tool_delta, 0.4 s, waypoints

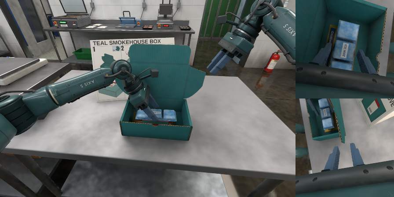R 239 198 464, -48 88 3, 7 1 100, 28. L 29 349 400, 57 82 -5, -8 0 -100, 65. Base. Head 5 36. Camera 411, 0 58 81, 100 0 0

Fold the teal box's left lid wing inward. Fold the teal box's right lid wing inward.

R500500500 L515501440500500500463 B500500500
